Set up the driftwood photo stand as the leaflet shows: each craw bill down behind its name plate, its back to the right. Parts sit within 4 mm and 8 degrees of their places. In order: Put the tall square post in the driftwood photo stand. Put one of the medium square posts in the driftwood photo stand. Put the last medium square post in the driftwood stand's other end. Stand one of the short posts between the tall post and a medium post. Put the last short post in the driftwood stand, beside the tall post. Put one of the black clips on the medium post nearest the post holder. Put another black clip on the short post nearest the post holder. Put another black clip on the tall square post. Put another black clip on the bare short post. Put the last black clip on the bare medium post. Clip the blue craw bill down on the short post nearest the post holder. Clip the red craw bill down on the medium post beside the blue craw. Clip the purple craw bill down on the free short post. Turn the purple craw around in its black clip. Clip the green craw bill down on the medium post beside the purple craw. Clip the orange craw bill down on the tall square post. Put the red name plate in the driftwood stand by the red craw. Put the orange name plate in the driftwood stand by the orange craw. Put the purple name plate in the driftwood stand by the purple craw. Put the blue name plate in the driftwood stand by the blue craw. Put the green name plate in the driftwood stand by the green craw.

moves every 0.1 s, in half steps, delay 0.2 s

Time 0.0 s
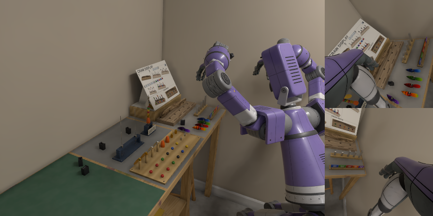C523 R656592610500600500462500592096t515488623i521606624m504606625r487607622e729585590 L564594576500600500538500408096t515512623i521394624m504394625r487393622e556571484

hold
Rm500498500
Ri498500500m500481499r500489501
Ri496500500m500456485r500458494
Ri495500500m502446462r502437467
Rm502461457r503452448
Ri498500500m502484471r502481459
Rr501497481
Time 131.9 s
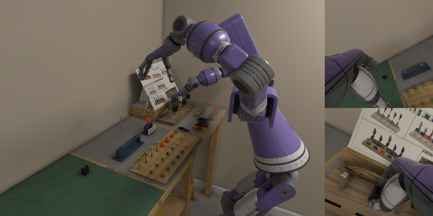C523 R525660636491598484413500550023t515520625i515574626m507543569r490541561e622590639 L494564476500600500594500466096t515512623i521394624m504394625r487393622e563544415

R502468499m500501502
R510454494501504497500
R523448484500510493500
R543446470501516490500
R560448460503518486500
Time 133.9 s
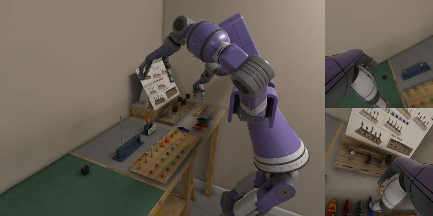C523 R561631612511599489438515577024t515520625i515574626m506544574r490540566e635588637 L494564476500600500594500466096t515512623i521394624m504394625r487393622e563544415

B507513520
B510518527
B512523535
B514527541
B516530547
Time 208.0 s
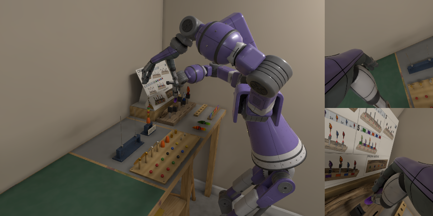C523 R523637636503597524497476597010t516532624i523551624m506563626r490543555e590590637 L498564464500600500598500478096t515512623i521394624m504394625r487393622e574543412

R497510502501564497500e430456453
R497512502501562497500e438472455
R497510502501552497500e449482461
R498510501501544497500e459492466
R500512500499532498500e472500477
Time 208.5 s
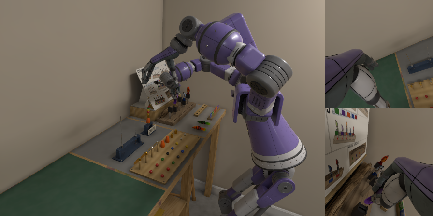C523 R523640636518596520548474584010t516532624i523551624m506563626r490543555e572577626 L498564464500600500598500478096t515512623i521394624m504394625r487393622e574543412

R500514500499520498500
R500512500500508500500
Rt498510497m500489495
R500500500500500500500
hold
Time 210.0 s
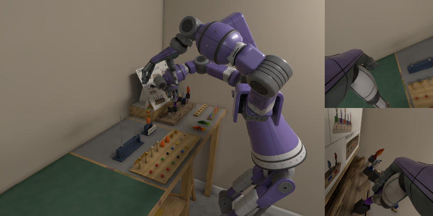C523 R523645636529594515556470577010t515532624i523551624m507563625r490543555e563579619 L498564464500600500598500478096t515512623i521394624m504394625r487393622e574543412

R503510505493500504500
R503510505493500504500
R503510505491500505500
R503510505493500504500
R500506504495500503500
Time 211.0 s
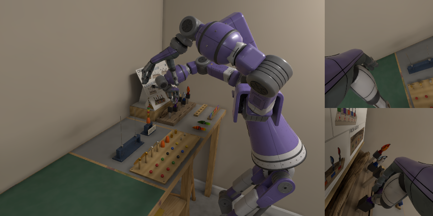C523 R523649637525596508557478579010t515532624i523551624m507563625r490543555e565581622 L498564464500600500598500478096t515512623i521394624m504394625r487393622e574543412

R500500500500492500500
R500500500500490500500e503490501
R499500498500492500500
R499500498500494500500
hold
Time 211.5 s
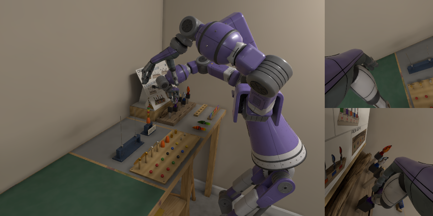C523 R523649637524596510553478582010t515532624i523551624m507563625r490543555e566579622 L498564464500600500598500478096t515512623i521394624m504394625r487393622e574543412

hold
hold
Rt499505499m500495498
Rt501500500m500499500
Rt500499500i500501500m500501500
Rt500499500i500502500m500502500
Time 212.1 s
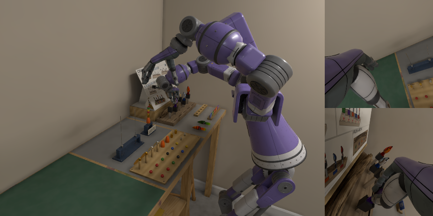C523 R523649637524596510551478583011t515531624i523551624m507563626r490543555e566579623 L498564464500600500598500478096t515512623i521394624m504394625r487393622e574543412

Rt500499499i500503500
Rt500498499i500504500m500502499
Rt500492500i501514501m500507500r500498504
Rt500487501i500518501m500512500r500497506
Rt500487501i500520501m500512500r500497507
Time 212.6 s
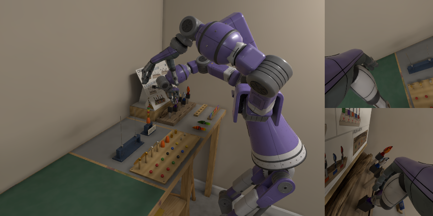C523 R523649637524596510551478583017t516528624i523555624m507567625r490543556e566579623 L498564464500600500598500478096t515512623i521394624m504394625r487393622e574543412

Rt500493500m500506499r500499506
Rm500502500r500500504
hold
Ri500501500r500500501
hold
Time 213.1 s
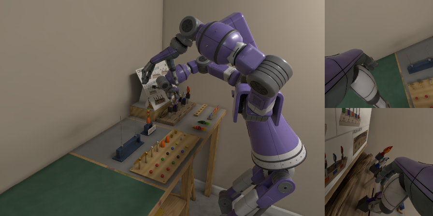C523 R523649637524596510551478583048t515516624i523577625m507579625r490540565e566579623 L498564464500600500598500478096t515512623i521394624m504394625r487393622e574543412

R499490498
R497474495
R493452488
R492434482499500498500
R503436461497502495500e498458485 Le500502500
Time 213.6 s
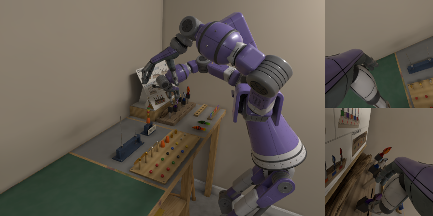C523 R523645636524596510552478583048t515515624i523578625m507579625r490540566e567577622 L498564464500600500598500478096t515512623i521394624m504394625r487393622e574543412

R525458432491504489500e494452478
R547482414488504484500e497454479
R563500414487504482500e505464488
R578516428487504482500e511484503
R591528441484504481500e520502518
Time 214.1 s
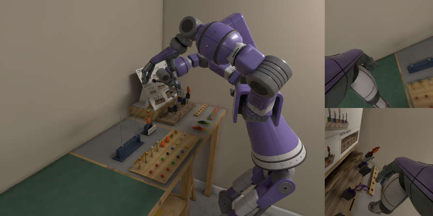C523 R529634621532595504551479583048t515515624i523578625m507579625r490540566e566566618 L498564464500600500598500478096t515512623i521394624m504394625r487393622e574543412

R598536458484506481500e529512529
R601542475484506481500
R601550489486506480500
R596558501486504480500
R580560509487504482500
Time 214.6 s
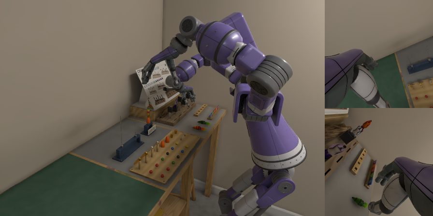C523 R553642609546588491551481584048t515515624i523578625m507579625r490540566e574569626 L498564464500600500598500478096t515512623i521394624m504394625r487393622e574543412

R561560513489504486500
R538552510492504491500
R517540506494502494500
R507526503
R501510502499500498500
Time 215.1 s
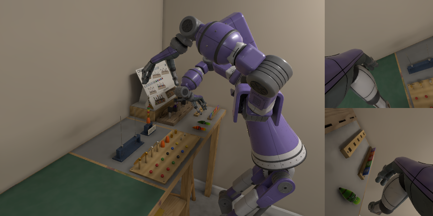C523 R569655610556581482552483584048t515515624i523578625m507579625r490540566e579577631 L498564464500600500598500478096t515512623i521394624m504394625r487393622e574543412

R500502500
hold
hold
R500514500t500505500i500495500m500495500
R500530500
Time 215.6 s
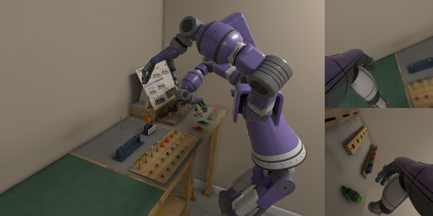C523 R570658611557580481552483584048t515515624i523578625m507579625r490540566e578579631 L498564464500600500598500478096t515512623i521394624m504394625r487393622e574543412

R500544500t499505500i500495500m500495500e482514492
R500548500t499504500i500495500m500495500
R501548502t500504500i500495500m500495500
R500540500t500504500i500495500m500494500
R500532500t500504500i500495500m500494500
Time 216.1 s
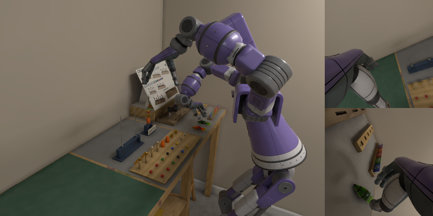C523 R570668611557580481552483584034t515522624i523571625m507571625r490540566e575583629 L498564464500600500598500478096t515512623i521394624m504394625r487393622e574544412

R500524500t500504500i500495500m500494500e498522501
R500514500t500504500i500495500m500494500
Rt500504500i500495500m500494500
Rt500504500i500495500m500494500
Rt500502499i500499499m499498499
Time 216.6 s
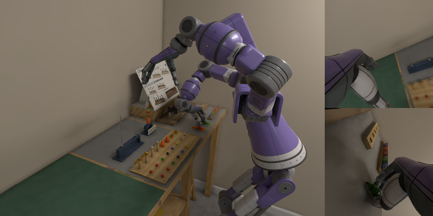C523 R570674611557580481552483584020t515527624i524562626m507562626r490540566e573588629 L498564464500600500598500478096t515512623i521394624m504394625r487393622e574544412

Rt501507498i500498499m499497498r500500499
R500498500t501512497i499496498m499496497r500500497
R500486500500498500500t501512497i499495498m500495497e511498507
R500470500499496503500i499494498r500500497
R498460501493486511500m500494498r500500497
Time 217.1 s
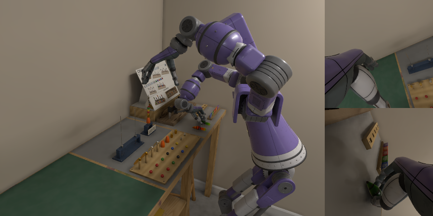C523 R570673611557580481551483584018t515529624i524562625m506561625r490540563e573588629 L498564464500600500598500478096t515512623i521394624m504394625r487393622e574544412

R494454501483476519500
R485446502477468528500r500501497
R477440504474462531500
R470442504473458532500
R464446505471456533500r500501498
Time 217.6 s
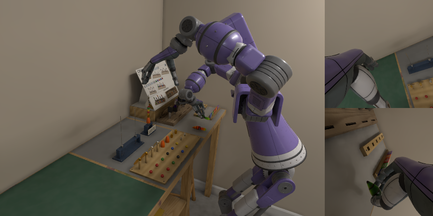C523 R567661611545587480533504594017t515529624i524562625m506561625r490541559e588580636 L498564464500600500598500478096t515512623i521394624m504394625r487393622e574543412

R457450507472458535500e582514521
R454452509472458535500e580524517
R452456510472458535500r500501499e574534514
R450460509472458535500
R448464510474458534500
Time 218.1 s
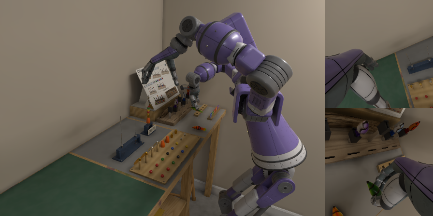C523 R556649613528592473493530595017t515529624i524562625m506561625r490542557e606582640 L498564464500600500598500478096t515512623i521394624m504394625r487393622e574543412

R443464510472458535500
R443466510471458533500
R443470510472458535500
R442472511472458535500
R439474511472458535500
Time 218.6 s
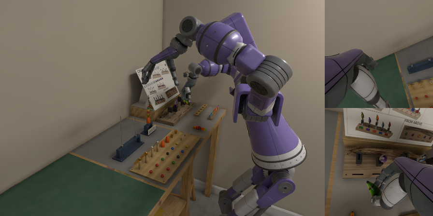C523 R540639615512589456445543571017t515529624i524562625m506561625r490543556e621589641 L498564464500600500598500478096t515512623i521394624m504394625r487393622e574543412

R439478511469458535500
R436484510469458535500
R434488511472458535500t499511498
R438494509474462534500
R447504508476466530500
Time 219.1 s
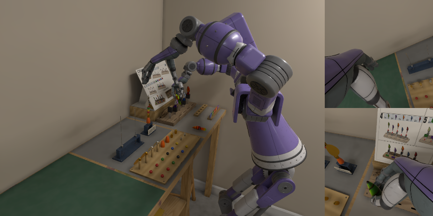C523 R524633617507578438412534533017t515529624i524562625m506561625r490543556e618589642 L498564464500600500598500478096t515512623i521394624m504394625r487393622e574543412

R460514507481474523500
R477520504488484514500e469496500
R491522501493492509500e483500499
R498514501t501512497
hold
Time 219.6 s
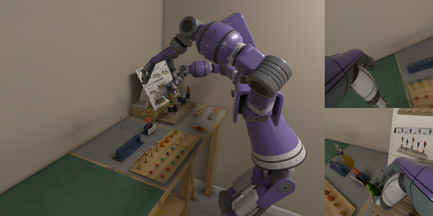C523 R515635618507569428403521511017t514529625i524561625m506561625r490543556e609588641 L498564464500600500598500478096t515512623i521394624m504394625r487393622e574543412

hold
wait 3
R502502499503500501500
R501506497505502504500
R501510497506504506500
R500512500505504504500
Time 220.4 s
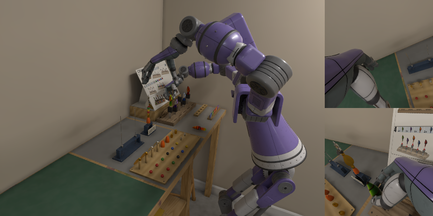C523 R515636618506570429402519510017t514529625i524561625m506561625r490543556e609589641 L498564464500600500598500478096t515512623i521394624m504394625r487393622e574544412

R500512500
R501512502
R501512502497500502500
R501512506495500503500t502512497
R502512508493500504500
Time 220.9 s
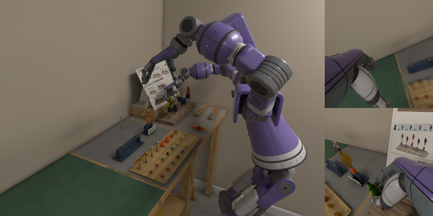C523 R515639618503572430402516513017t514529625i524561625m506561625r490543556e610590641 L498564464500600500598500478096t515512623i521394624m504394625r487393622e574544412

R503512505491500505500
R503510505491502505500
R502508503
R501504502498500501500
R500502500
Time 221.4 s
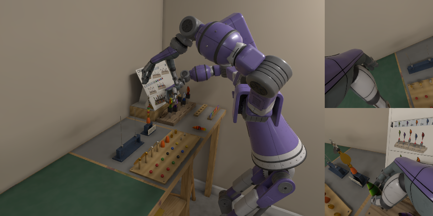C523 R515642619500567426402514512017t515529625i524561625m506561625r490543556e611591642 L498564464500600500598500478096t515512623i521394624m504394625r487393622e574544412

hold
hold
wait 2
R501500497
hold
hold
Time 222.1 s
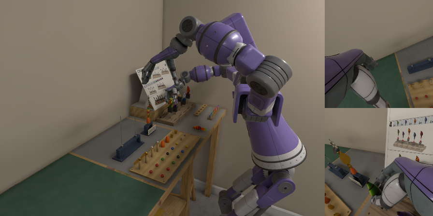C523 R515643620500567425402513512017t515529625i524561625m506561625r490543556e611592642 L498564464500600500598500478096t515512623i521394624m504394625r487393622e574544412

hold
Rt501506498i500497499m500497499
Rt500499500i500499500m500499500
Ri500501500m500501500
Rt500499500i500502500m500502500
Rt500499500i500503500m500503500
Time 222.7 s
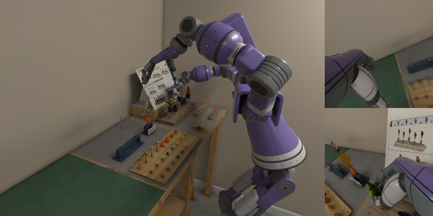C523 R516643619500567426402513512020t515527625i524562625m506561626r490543556e611592642 L498564464500600500598500478096t515512623i521394624m504394625r487393622e574544412

Rt500498500i500503500m500503500
Rt500493500i500508500m500510500r500499504
Rt500494500i500508500r500498506
Rr500498507
Rr500499505
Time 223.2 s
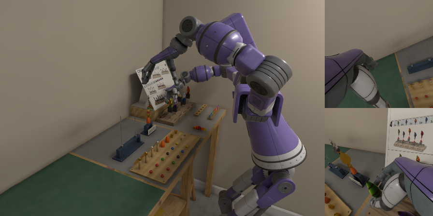C523 R516643619500567425402513512032t515522625i524569625m506569626r490542559e611592642 L498564464500600500598500478096t515512623i521394624m504394625r487393622e574544412

Rr500499503
Rr500500502
R501492502
R504476507
R506464510504502500500
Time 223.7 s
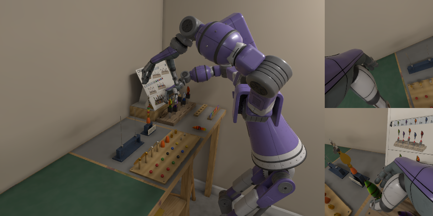C523 R516643619500567425402513512038t515520625i524573625m506573626r490540565e611592642 L498564464500600500598500478096t515512623i521394624m504394625r487393622e574544412

R508462509516504500500
R512464509530510499500
R517472509543514498500
R521480511552516497500
R522488513556518497500
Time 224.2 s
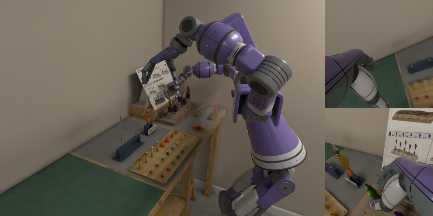C523 R518635622497577436402512519038t515520625i524573625m506573626r490540566e616590642 L498564464500600500598500478096t515512623i521394624m504394625r487393622e574544412

R523494515558518496500
R523498515556518497500
R521502516556518497500
R520508514556518497500
R514520512552518497500
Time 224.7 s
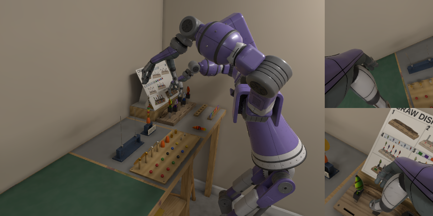C523 R524633628493599487408499539038t515520625i524573625m506573626r490540566e624591641 L498564464500600500598500478096t515512623i521394624m504394625r487393622e574544412

R509534511545514497500
R502546511531510498500
R499554510
R497552511e489500502
R499538510e496498500
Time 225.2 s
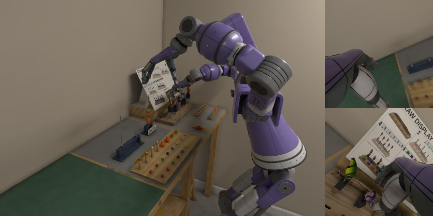C523 R526641631495598520412486546038t515520625i524573625m506573626r490540566e620591642 L498564464500600500598500478096t515512623i521394624m504394625r487393622e574544412

R499522505
hold
hold
hold
hold
